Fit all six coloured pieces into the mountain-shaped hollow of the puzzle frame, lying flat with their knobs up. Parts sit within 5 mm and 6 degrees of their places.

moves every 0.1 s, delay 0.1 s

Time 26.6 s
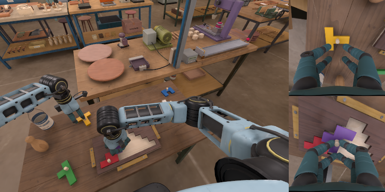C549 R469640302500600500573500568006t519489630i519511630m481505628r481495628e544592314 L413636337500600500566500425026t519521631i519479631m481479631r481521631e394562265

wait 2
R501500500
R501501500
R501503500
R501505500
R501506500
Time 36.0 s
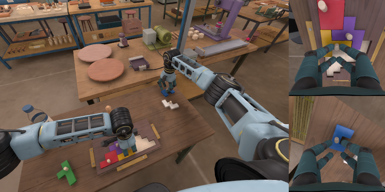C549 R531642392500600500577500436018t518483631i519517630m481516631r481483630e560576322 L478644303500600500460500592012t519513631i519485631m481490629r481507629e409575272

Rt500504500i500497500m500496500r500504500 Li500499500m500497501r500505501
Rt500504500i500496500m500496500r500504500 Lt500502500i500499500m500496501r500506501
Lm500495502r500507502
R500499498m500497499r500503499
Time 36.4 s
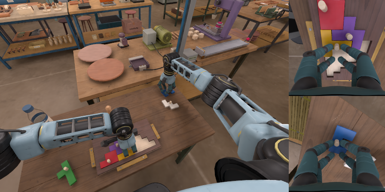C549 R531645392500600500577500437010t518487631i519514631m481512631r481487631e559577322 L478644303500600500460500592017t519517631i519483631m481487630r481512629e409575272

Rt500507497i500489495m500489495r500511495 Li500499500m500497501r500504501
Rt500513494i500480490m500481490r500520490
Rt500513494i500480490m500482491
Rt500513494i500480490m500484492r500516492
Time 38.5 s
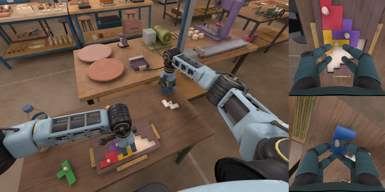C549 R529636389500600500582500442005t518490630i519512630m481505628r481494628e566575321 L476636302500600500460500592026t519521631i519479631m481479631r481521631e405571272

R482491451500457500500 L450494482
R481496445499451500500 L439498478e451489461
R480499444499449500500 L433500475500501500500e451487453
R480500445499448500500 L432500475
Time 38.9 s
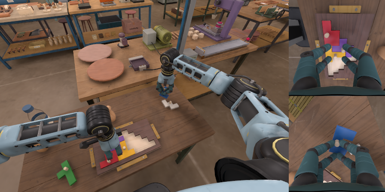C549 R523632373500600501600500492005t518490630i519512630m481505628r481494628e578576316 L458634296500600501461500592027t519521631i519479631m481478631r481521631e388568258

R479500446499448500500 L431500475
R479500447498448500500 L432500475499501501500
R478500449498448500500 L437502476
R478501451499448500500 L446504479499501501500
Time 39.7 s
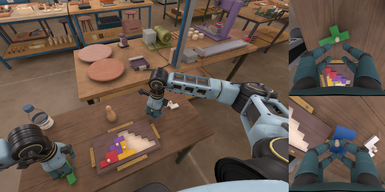C549 R507632337500600501534499594005t518490630i519512630m481505628r481494628e580577315 L421636283500600500463500593027t519521631i519479631m481478631r481521631e372562227

R472500454499448500500 L499500499500500500500
R471500454499449500500
R471501456499451500500
R472503459499455500500 L501499500
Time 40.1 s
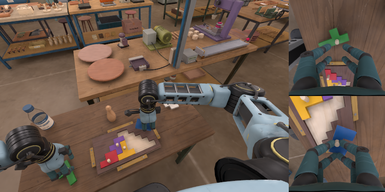C549 R497633320500600501469499595005t518490630i519512630m481505628r481494628e572579318 L420636283500600500463500593027t519521631i519479631m481478631r481521631e372562226

R479509468499465500500
R486514479500477501500
R493515489500488501500
R498513495
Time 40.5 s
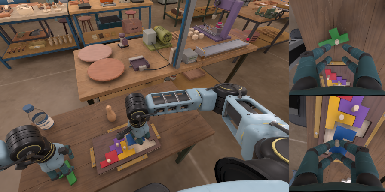C549 R490636310500600500434500575005t518490630i519512630m481505628r481494628e565582319 L420636283500600500463500593027t519521631i519479631m481478631r481521631e373562226

R500508498
hold
hold
hold
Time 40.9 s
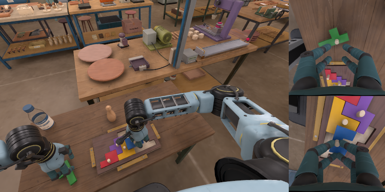C549 R489639309500600500432500573005t518490630i519512630m481505628r481494628e565582318 L420636283500600500463500593027t519521631i519479631m481478631r481521631e372562226

hold
hold
R501500500
R501500501
L502500500
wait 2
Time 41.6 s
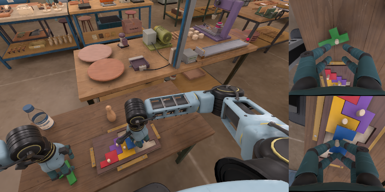C549 R489639309500600500432500573005t518490630i519512630m481505628r481494628e565582318 L421636283500600500463500593027t519521631i519479631m481478631r481521631e373562227

L500499499
hold
R501501500
R501502500500501500500
R501504500
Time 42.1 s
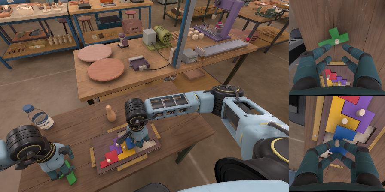C549 R489640309500600500432500574005t518490630i519512630m481505628r481494628e565583318 L421636283500600500463500593027t519521631i519479631m481478631r481521631e372562227

R501505500
R500506500
R500506500
R500506499
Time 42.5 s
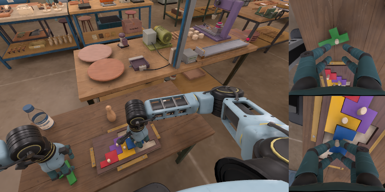C549 R489642310500600500433500574005t518490630i519512630m481505628r481494628e565583318 L420636283500600500463500593027t519521631i519479631m481478631r481521631e372562227

R501506499
hold
hold
hold
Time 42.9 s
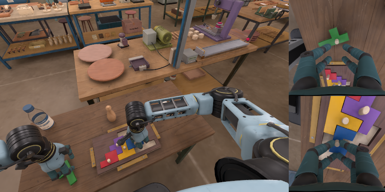C549 R489644310500600500433500574005t518490630i519511630m481505628r481494628e565584318 L420636283500600500463500593027t519521631i519479631m481478631r481521631e372562227

Rt500510496i500482491m500486493r500514493 L501505499
Rt500503499i500494498m500495498r500505498 L500511499t500497500i500504500m500504500r500496500
R500500500t500499500i500501500m500501500r500499500 L500517499t500496499i500506498m500506498r500494498
Rt500497500i500503500m500503500r500497500 L500519499t500496500i500504500m500504500r500496500
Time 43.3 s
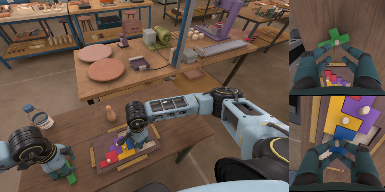C549 R489644310500600500433500574008t518488630i519512630m481506629r481493629e565584318 L420640283500600500463500593022t519519631i519481631m481481631r481519631e373564227

Rt500496500i500504500m500504500r500496500 L500516499t500496500i500504500m500504500r500496500
L500512499t500497501
Ri500501500m500505500r500496500 L501506499t500496501i500503501m500503501r500497501
Rt500499500i500501500m500506501r500495501 Lt500495500i500504500m500504500r500496500
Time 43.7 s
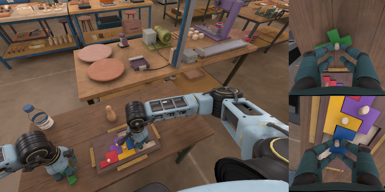C549 R489644310500600500433500574015t518485630i519516630m481510629r481490629e565584318 L420645283500600500463500593014t519515631i519485631m481485631r481515631e373565228

Rt500499501i500501501m500506502r500494502 Li500504500m500504500r500496500
Rt500498501m500505502 Lt500495498i500506498m500506498r500494498
Rr500496501 Lt500490496i500515494m500514494r500486494
Ri500501500 Lt500484492i500523488m500521489r500479489
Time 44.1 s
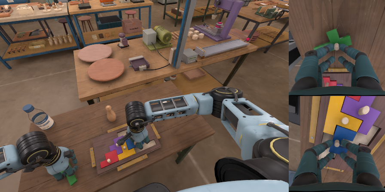C549 R489644310500600500433500574018t518483631i519517631m481516631r481484631e565584318 L420645283500600500463500593008t519511631i519487631m481492629r481508629e373566228

Lt500484492i500524487m500519489r500481489
Rm500501500 Lt500484492i500525487m500517490
hold
Lm500517491
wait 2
R501493499 L501493500
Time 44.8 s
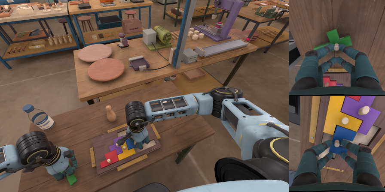C549 R489644310500600500433500574019t518483631i519518631m481517631r481483631e565584318 L420645283500600500463500593006t519510630i519488630m481495628r481505628e373566228

R501485499t500496500i500504500m500504500r500496500 L502485500e499492501
R503477501500502500500 L506475500500503500500
R505474503500507500500 L514470501500509500500
R512480510500519500500 L532474506500520500500
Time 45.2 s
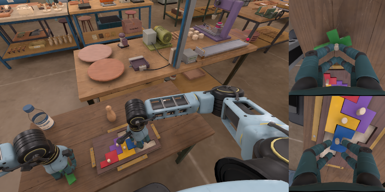C549 R490638310500600500434500575025t518479631i519521631m481520631r481480631e566581319 L421639283500600500465500594006t519510630i519488630m481495628r481505628e373563228

R520489516500532500500 L550482510500531500500
R526497521500543500500 L564491512500540500500
R529499524500549500500 L571496513500546500500e531505566
R529499525500552500500 L573498514500548500500
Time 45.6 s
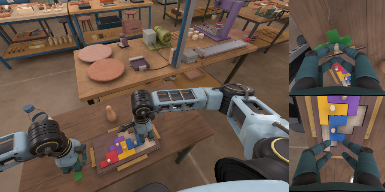C549 R497634316500600500470500595026t518479631i519521631m481521631r481479631e574580316 L439633287500600500504500600006t519510630i519488630m481495628r481505628e380564247

R528499524500552500500 L572499514500548500500
R527500524500552500500 L571499514500548499500
R525500525500552500500 L571500515501548499500
R523500526500553499500 L570500516501548499500
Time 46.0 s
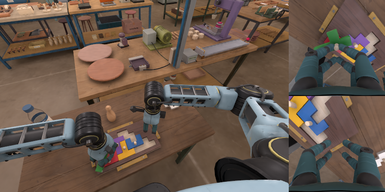C549 R506634325499600499535501594026t518479631i519521631m481521631r481479631e583578313 L465632292499600499561501579006t519510630i519488630m481495628r481505628e398565268

R522499527501553499500 L568500517501548499500
R521499527501553499500 L565501517500547499500
R520499528501552500500 L560503517501543499500
R519500529500552500500 L546508513501533499500
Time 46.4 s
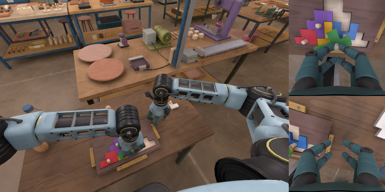C549 R515634335500600500586500551026t518479631i519521631m481521631r481479631e587577310 L490633298499600499595502531006t519510630i519488630m481495628r481505628e420566280

R518499531500552500500 L529514509501522498500
R518499532501553499500 L514515504501511498500
R518499533501553499500 L504514502
R518499535501553500500 L500508500
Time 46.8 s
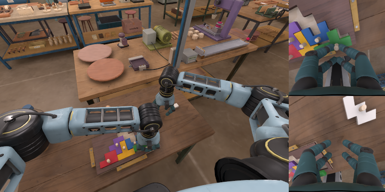C549 R521634347500600499599500487026t518479631i519521631m481521631r481479631e588576310 L500638301500600499600500505006t519510630i519488630m481495628r481505628e428568281

R519500536501552500500
R518501535500549500500 L500501499500500500500
R517502531500543499500 Lt500485494i500525486
R512504522501531499500
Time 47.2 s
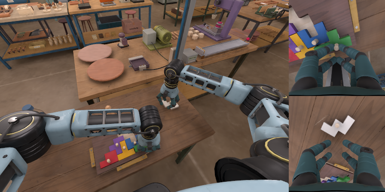C549 R528634360499600499571500430026t518479631i519521631m481521631r481479631e586577311 L500639301500600500600500505006t519510630i519488630m481495628r481505628e428569281

R507504513501519499500 L499499499
R503503505
R501501501501503500500
hold
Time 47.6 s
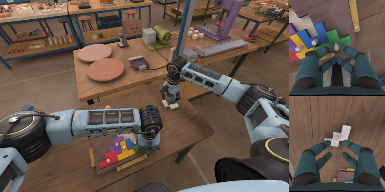C549 R531636365500600499553500415026t518479631i519521631m481521631r481479631e585578311 L500639301500600500600500505006t519510631i519488630m481495628r481505628e428568281

hold
hold
R499499499
R498499499
L498499499
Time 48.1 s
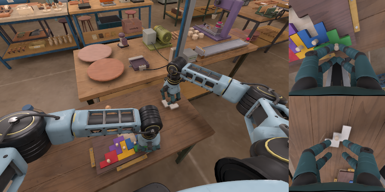C549 R531636365500600500553500415026t518479631i519521631m481521631r481479631e585578311 L500639301500600500600500505006t519510631i519488630m481495628r481505628e428568281

hold
R499498498
hold
L500500499
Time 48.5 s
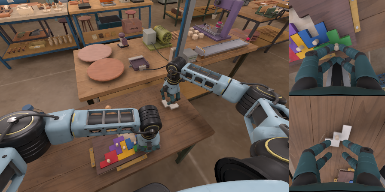C549 R531636365500600500553500415026t518479631i519521631m481521631r481479631e585578311 L500639301500600500600500505006t519510631i519488630m481495628r481505628e428568281

hold
L500501498
L501503498
L501505498
L501506499
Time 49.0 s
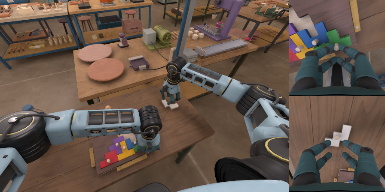C549 R531636365500600500553500415026t518479631i519521631m481521631r481479631e585578311 L500640301500600500600500505006t519510631i519488630m481495628r481505628e428569281

L500506499
L499506499
L499506499
L499505499
